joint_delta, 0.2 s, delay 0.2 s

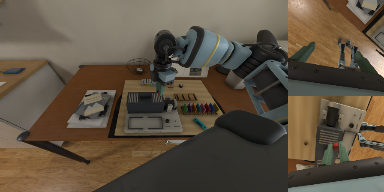R joints 119 50 -84 112 -81 100 -30, 448 -236 197, -8 0 -100, -100 -3 8, 16. L joints 150 58 -86 107 -60 115 -123, 397 304 401, 0 0 -100, 0 -100 0, 110. Torso joints 418. Base. Head -24 47. Camera 180 -33 520, 62 -28 -73, -41 -91 0

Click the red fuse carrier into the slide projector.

R459601483660508456650484 L497500498500498498498500 T501 B500500500
